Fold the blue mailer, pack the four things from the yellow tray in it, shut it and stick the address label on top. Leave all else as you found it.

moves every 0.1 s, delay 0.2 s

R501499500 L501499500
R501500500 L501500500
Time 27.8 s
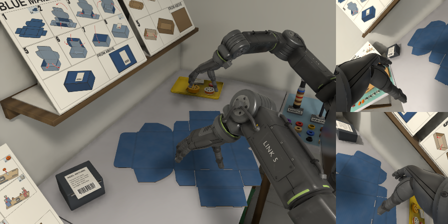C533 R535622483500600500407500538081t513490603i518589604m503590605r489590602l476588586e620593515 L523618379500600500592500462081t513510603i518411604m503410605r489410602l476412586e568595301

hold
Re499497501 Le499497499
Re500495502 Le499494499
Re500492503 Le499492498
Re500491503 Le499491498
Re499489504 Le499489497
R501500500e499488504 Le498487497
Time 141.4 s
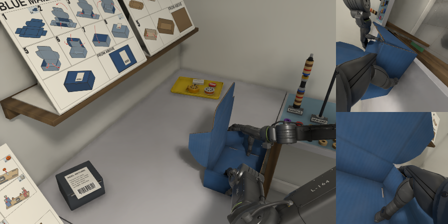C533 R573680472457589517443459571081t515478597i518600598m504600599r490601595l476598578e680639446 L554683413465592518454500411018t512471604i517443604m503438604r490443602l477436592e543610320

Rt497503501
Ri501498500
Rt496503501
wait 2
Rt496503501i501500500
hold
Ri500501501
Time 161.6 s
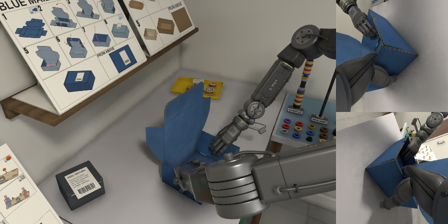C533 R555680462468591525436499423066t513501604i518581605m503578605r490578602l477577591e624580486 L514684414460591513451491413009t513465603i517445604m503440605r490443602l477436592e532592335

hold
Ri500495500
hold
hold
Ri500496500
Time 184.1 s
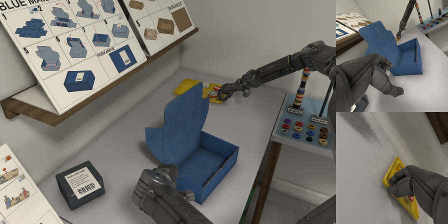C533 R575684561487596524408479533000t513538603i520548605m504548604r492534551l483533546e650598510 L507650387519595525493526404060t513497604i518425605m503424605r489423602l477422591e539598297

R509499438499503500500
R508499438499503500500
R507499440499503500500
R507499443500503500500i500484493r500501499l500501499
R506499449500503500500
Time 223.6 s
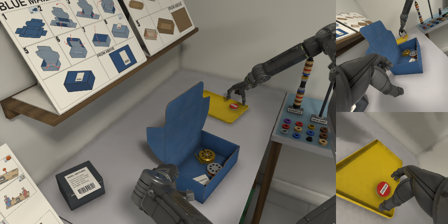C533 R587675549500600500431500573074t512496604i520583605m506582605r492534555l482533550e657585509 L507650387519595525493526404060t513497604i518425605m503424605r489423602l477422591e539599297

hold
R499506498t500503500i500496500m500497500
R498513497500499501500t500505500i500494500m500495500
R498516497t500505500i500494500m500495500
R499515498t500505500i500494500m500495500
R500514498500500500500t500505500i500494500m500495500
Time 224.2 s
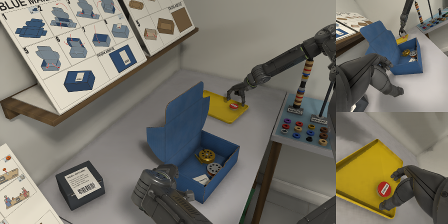C533 R586678549500600500431500572066t512500604i520578605m506578605r492534555l482533550e656587510 L507650387519595525493526404060t513497604i518425605m503424605r489423602l477422591e539599297

R501512499t500505500i500494500m500495500
R501508499t500505500i500494500m500495500
R500504499t500505500i500495500m500495500
Rt500505500i500495500m500495500
Rt500505500i500495500m500495500
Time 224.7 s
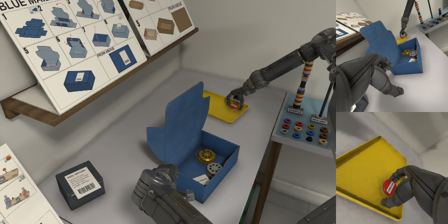C533 R586683548500600500431500572050t512507604i520569605m505571605r492534555l482533550e655590510 L507650387519595525493526404060t513497604i518425605m503424605r489423602l477422591e539599297

Rt500505500i500495500m500495500
R501499499t500504500i500495500m500495500
Rt500499500i500501500m500495500
Rt501503500i500499500m500499500
Rt501510499i500497500m500498499r500500499l500500499
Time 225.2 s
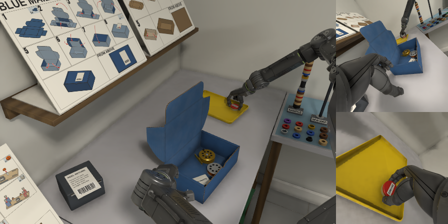C533 R586683548500600500431500572040t512511605i520563605m505564605r492534555l482533550e655590510 L507650387519595525493526404060t513497604i518425605m503424605r489423602l477422591e539599297

Rt501516498i500494499m500496498r500500497l501500498
Rt500511498i500495499
Rt500511499i499493499m500493499l501500498
Rm500493499r500500498l500500498
Rt501510499r500500498
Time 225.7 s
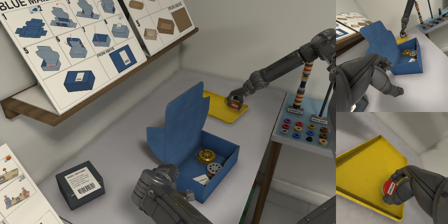C533 R586683548500600500431500572036t513515604i520562605m505564605r492534553l483533548e655590510 L507650387519595525493526404060t513497604i518425605m503424605r489423602l477422591e539599297

R500496497500499500500t501512498r500500498l500500498
R497483486500495500500r500500498
R492469473500490500500t501513498r500500498l500501498
R487463455500484500500i500494499m500493498r500501498
R483465441500478500500t501514497l500501498
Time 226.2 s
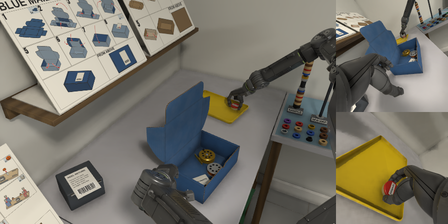C533 R585681547500600500429500571035t513514605i520561605m506563605r492534550l482533545e656588510 L507650387519595524493526404060t513497604i518425605m503424605r489423602l477422591e539599297

R480471429500473500500t501515497i499493499m499492498e508486497
R478476422500470500500r500501499l500501499
R477480418499469500500
R476481417499469500500
R476481417499469500500
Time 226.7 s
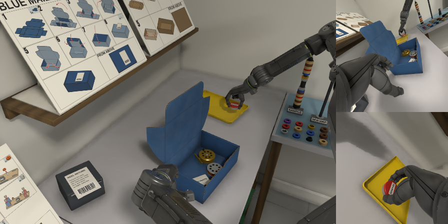C533 R578669523500600501411500546035t513515604i520561605m505563605r492535548l482535543e660581508 L507650387519595525493526404060t513497604i518425605m503424605r489423602l477422591e539598297

R475481416499468500500
R474482417499469500500
R472483418499470500500
R468485421499473501500
R462487424499476501500
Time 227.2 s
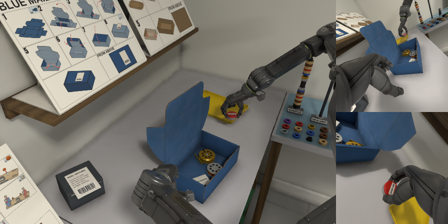C533 R568662492500600500400500506035t513515604i520561605m505563605r492535547l482535543e655587510 L507650387519595525493526404060t513497604i518425605m503424605r489423602l477422591e539598297

R455490429499481501500
R449493432500484500500
R444496435500488500500e424560483
R441498437500490500500e420551476
R442502441500491501500
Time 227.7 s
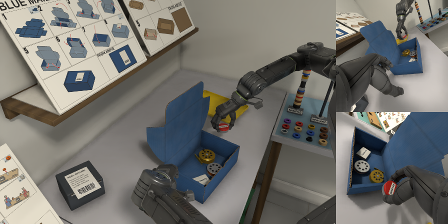C533 R552659464500600500403500478035t513515604i520561605m505563605r492535547l482535543e634610508 L507650387519595524493526404060t513497604i518425605m503424605r489423602l477422591e539598297

R446508446500492501500t500514497m501492498r499501499
R455520454500494501500
R465532464500495501500
R476544475
R486551485
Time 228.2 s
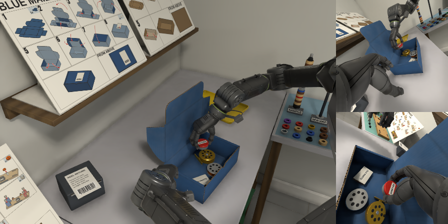C533 R530662442501600500406501467035t512515604i520561605m506563605r491536547l482535543e609624497 L507651387519595525493526404060t513497604i518425605m503424605r489423602l477422591e539598297

R494552493
R499546498
R501532501
R502518501
hold
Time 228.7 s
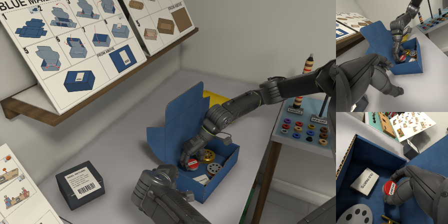C533 R525680437501600500406500465035t512515604i520561605m506563605r491536547l482535543e607632490 L507650387519595525493526404060t513497604i518425605m503424605r489423602l477422591e539598297

hold
hold
R501500501
Rt501511499i499495499m500494499
Rt500504500i500498500m500498500
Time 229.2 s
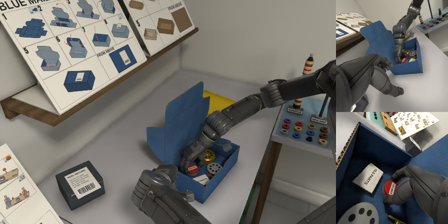C533 R525683437500600500406500465035t512515604i520561605m506563605r491536547l482535543e608633490 L507651387519595525493526404060t513497604i518425605m503424605r489423602l477422591e539598297

Rt500499500i500501500m500501500
Rt500499500
Rt500499500i500502500m500502500
Rt500498500i500503500m500502500
Rt500495500i500507500m500506500r500499501l500500501
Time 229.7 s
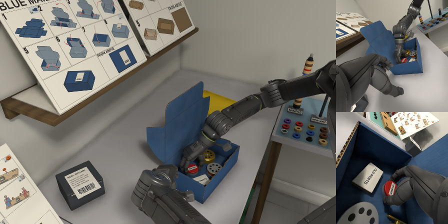C533 R525683437500600500406500465039t512512604i520562605m506565605r491536547l482535543e608633490 L507651387519595525493526404060t513497604i518425605m503424605r489423602l477422591e539598297

Rt501494500i500509500m500506500l500500503
Rt501496500r500498505l501498504
Ri500503500r500499504l500499503
Rl501498503
Rr500500502l501499503
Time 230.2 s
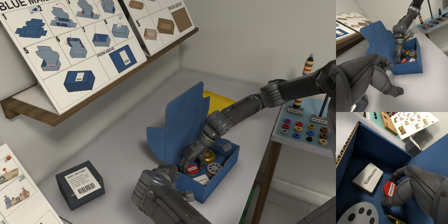C533 R525683437500600500406500465052t512507605i520572606m506571605r491534551l482534547e608633490 L507651387519595525493526404060t513497604i518425605m503424605r489423602l477422591e539598297

hold
Rr500500502
R501495500r500500502l500500501
R501474500
R503451502r500500502
R511440509500501500500e501474520
R520443518501502500500
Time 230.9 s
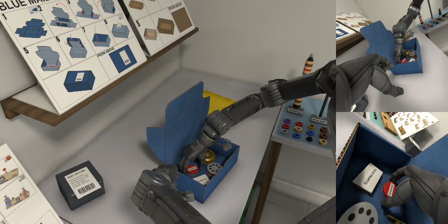C533 R525680437500600500406500465052t512506604i520572606m506571605r491534554l482533550e607631491 L507651387519595525493526404060t513497604i518425605m503424605r489423602l477422591e539598297

R532456530501503500500
R542469539501505500500
R551482548501506501500
R558492554501507501500
R561497558501508501500
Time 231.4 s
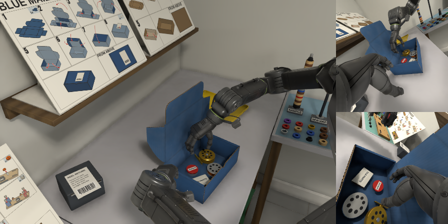C533 R534661447499600501405499469052t512506604i520572606m506571605r491534556l482533550e618620502 L507651387520595525493527404060t513497604i518425605m503424605r489423602l477422591e539599297

R561500560502510501500
R558502561503513501500
R553504562504517502500
R546506562504522503500
R540508563505527504500
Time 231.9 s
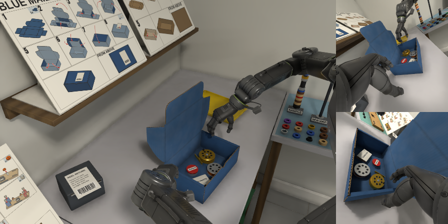C533 R557660470496600503402497482052t512506604i520572606m506571605r491534556l482533550e647600510 L507650387519595525493526404060t513497604i518425605m503424605r489423602l477422591e539599297

R535510563506532505500
R531511564507535506500
R528512564508537506500
R527513564508537507500
R524515560507535506500
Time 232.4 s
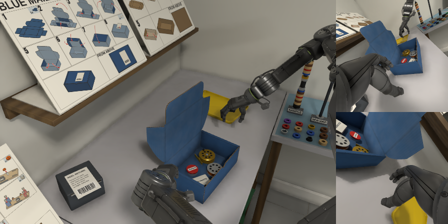C533 R571664495493599512402491520052t512506604i520572606m506571605r491534556l482533550e657584509 L507650387519595525493526404060t513497604i518425605m503424605r489423602l477422591e539599297

R522519554507531506500
R517525542506525504500
R513530530505519503500
R508524518503512502500
hold
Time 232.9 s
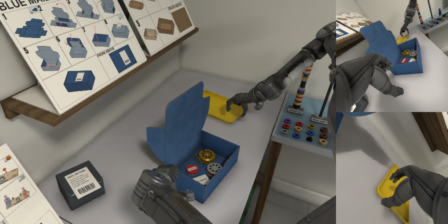C533 R580673518494597524422481559052t512506604i520572606m506571605r491534556l482533550e657586509 L507650387519595525493526404060t513497604i518425605m503424605r489423602l477422591e539599297

hold
hold
R501500499
R501500499
Rt500503500i500498500m499497500
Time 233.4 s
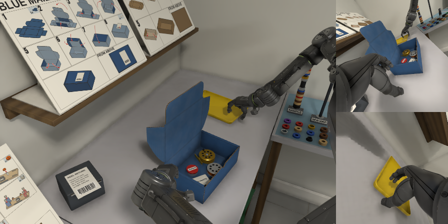C533 R581676520494597525425479563052t512506604i520572606m506571605r491534556l482533550e656589510 L507650387519595525493526404060t513497604i518425605m503424605r489423602l477422591e539599297

R501503499t500505500i500496500m499495500
R500506498t500505500i500496500m500495500
R500508497t500505500i500495500m500495500
R500509497t500504500i500495500m500495500
R500509498t500504500i500495500m500494500
R500510499t500504500i500494500m500494500
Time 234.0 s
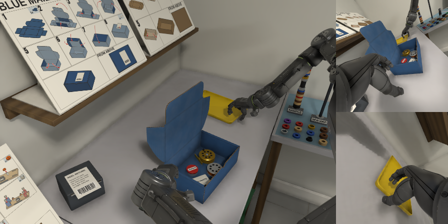C533 R581679519494597525425479563038t513513605i520564606m505563606r491534556l482533550e655591510 L507650387519595525493526404060t513497604i518425605m503424605r489423602l477422591e539599297

R500510499t500504500i500494500m500494500
R500510499t500504500i500494500m500494500
R500509500t500504500i500494500m500494500
R500507501t500505500i500494500m500494500
R500505500t500505500i500494500m500494500
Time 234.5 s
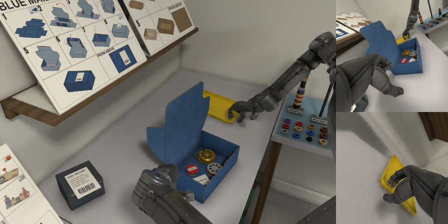C533 R580683519494597525425479563024t513519605i520556606m505555606r491534556l482533550e654594510 L507650387519595525493526404060t513497604i518425605m503424605r489423602l477422591e539599297

Rt500505500i500494500m500494500
Rt500505500i500494500m500494500
Rt500505500i500493499m500499499
Rt500505500i500493499
Rt500505500
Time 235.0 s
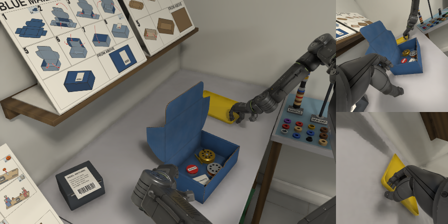C533 R580684519494597525425479563009t512526605i520547606m505547606r491534556l482533550e654595510 L507650387519595525493526404060t513497604i518425605m503424605r489423602l477422591e539599297

Rt500505500i499499500
Rt500505500
Rt500505500
Rt500502499i500498499
Rt501512495i499492497m500494498r500500499l500500499
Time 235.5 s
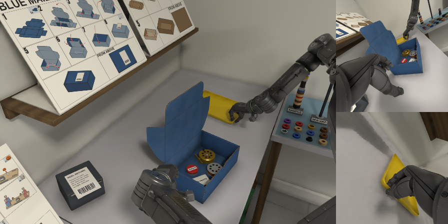C533 R580684519494597525425479563002t512532605i520545606m505549605r491534556l482533550e654595510 L507650387519595525493526404060t513497604i518425605m503424605r489423602l477422591e539599297

Rt503523489i497486494m499489495r500500497l500500498
Rt504530484i495483492m499487493l501500498
Rt504529484l501501498
R501500501t504529484i494483492r500500498l501501498
R500499510500498499500m499489494r500500498
R498499521500496499500r500500498l500500498
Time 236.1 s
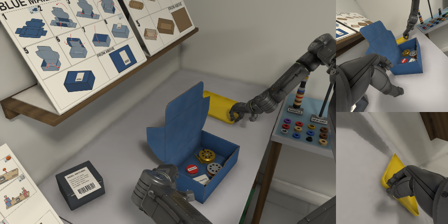C533 R580684520494597525425479563000t513534604i521543605m505545604r492534552l483533547e654595510 L507650387519595525493526404060t513497604i518425605m503424605r489423602l477422591e539599297

R496499534500493500500
R495499542500492500500r500500498l500500498
R495499548500491500500
R495499552500490500500
R495499554500490500500m503489493r500501498l500501499
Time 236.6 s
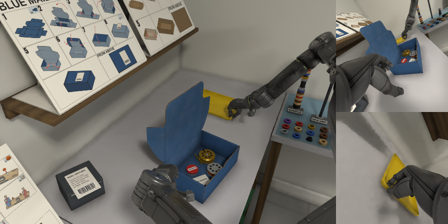C533 R579684532493597524420480557000t512534604i520543605m502545604r492534550l482534545e654593510 L507650387519595525493526404060t513497604i518425605m503424605r489423602l477422591e539599297

R495499556501489500500
R495499556501490500500
R495500556501490500500
R495500555500490501500
R495500554501490501500
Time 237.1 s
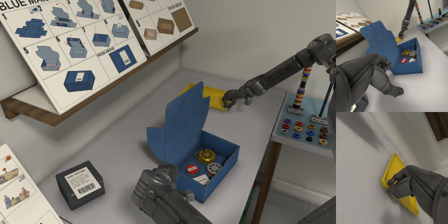C533 R576684553490597523413480545000t512534604i520542605m501544604r492535548l482535544e652597510 L507650387519595525493526404060t513497604i518425605m503424605r489423602l477422591e539599297

R493499553501490501500i495483491m503488493r500501499l500501499
R492499551502491500500
R493499545501492500500
R495499536501493500500m500490494r500501500
R498498523
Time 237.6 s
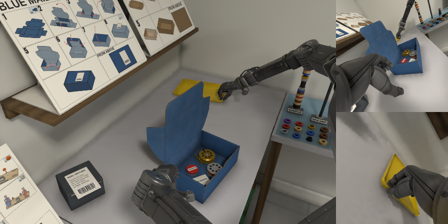C533 R574684573486597521408479533000t512534604i519543605m505544604r492535547l482535543e638603510 L507651387519595525493526404060t513497604i518425605m503424605r489423602l477422591e539599297

Rt504529484m498491495
hold
hold
Rm500489494
hold
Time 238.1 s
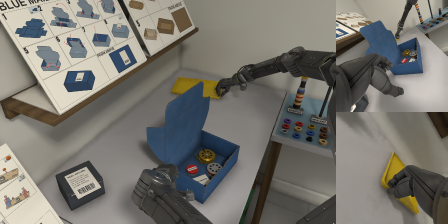C533 R573684579485597521407479530000t511534604i519543605m503545604r492536547l482536543e631608509 L507650387519595525493526404060t513497604i518425605m503424605r489423602l477422591e539598297

Rt504523489i497487493m502490494 L501499500499499501500t500503500i500497500m500498500r500498500l500498499
Rt502508497i499495498m503496498 L507496505496494507500t500508500i500492500m500492500r500493500l500494497
Rt501500500i500501500m501501500 L514492510493489513500t500513499i500490500m500487500r500489500l500491496
R501495499t500499500i498502500m500502500 L519486514495487518500t500516496i500485496m500484497r500486498l499486492
R501490499t500499500i500502500m499502500 L521481516500489520500t500516493i500483492m500483493r500483494l499485490
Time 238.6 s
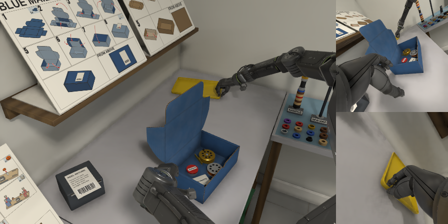C533 R573684579485597521407479530000t511532604i520543605m503545604r492536547l482536543e631608509 L508650388513597522496522403076t513505604i518417605m503416606r489416602l477419589e539596296

R500478499t500499500i500502500m500502500 L520477517507493520500t499516491i500484491m500484491r501485492l499485489
R497470496t500495499i499507500m500506500r500499501l500499501 L519474518512496519500t499516488i500484489m500487490r500482488l498486487
R481471482502501505500t501490500i499513500m501512501r500500503l501498502 L517472519517499517500t500511491i500488492m500489492r500488491e504488493
R464479466503503510500t501485500i500516500m501517501r500499504l501497503 L516471520520501516500t501506494i500493494
R456486451502505514500t501483501i501518500m502519501r500499502l500499504 L513470521522502513500m500496497
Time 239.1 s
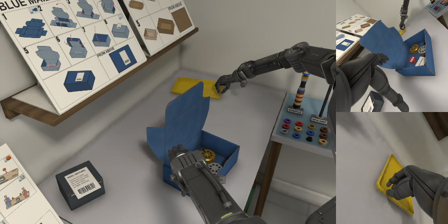C533 R572677578485596522407478530013t511527604i519551605m503553604r492536548l482534544e635601511 L514642395485595528501529404081t512529591i518393592m503393594r489391590l476400575e541587292

R457489444499507514500t501482500i501518500m502519500r500498503 L511472522523502511500l499497497
R467488439495509512500t501486500i501513500r500498503l500500502 L509472525524501508500
R475486435492510511500m501505500l501499502e526508496 L508473528525501505500l499497496
R484482431489511511500r500500502l501499502e525498497 L505473531524499502500l499498497
R491480428488511511500t500499500 L503474535522498500500
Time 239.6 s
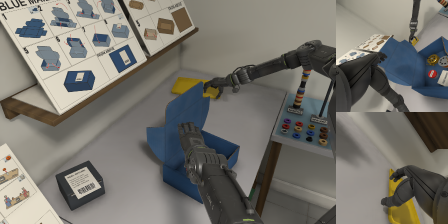C533 R556673558471593522415465540059t513504605i520575606m505577605r492533553l482533548e646602510 L518630406473579555493556417081t513531589i518390589m503389591r489389588l475396572e542595291

R498478426485511510500r500500501 L500477538518495498500
R505478423484511509500r500500501l500501501 L498479542514492496500
R511477422482510507500 L496483546509488493500
R516476421481509504500 L495486550504484489500
R520474421480506501500 L493491556498479484500
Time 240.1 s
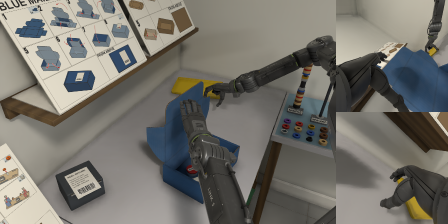C533 R555665529462592510428464559060t513503605i520575606m505576605r492533555l482533550e653594510 L519620422472565570499573432081t513531589i518390589m503389591r489389588l475397572e542618303

R522473423480504499500 L491495559493474479500
R519479440485501498500 L493498547492477481500
R512487463 L497498528
L500499511
L500500502
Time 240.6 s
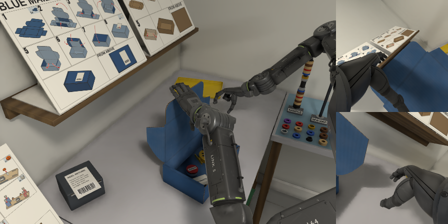C533 R561656502462592492432477569060t513503605i520575606m505576605r492533555l482533550e656582510 L516618442471576558533565432081t513531589i518390589m503389591r489389588l475396572e543633332

R501499498499500500500
hold
hold
R501499499
hold
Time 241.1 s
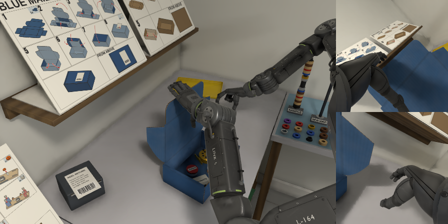C533 R562656501462592491431479570060t513503605i520575606m505576605r492533555l482533550e656581510 L516618442470577557535564432081t513531589i518390589m503389591r489389588l474396571e544634334

hold
L500499497
hold
hold
L501499498
hold
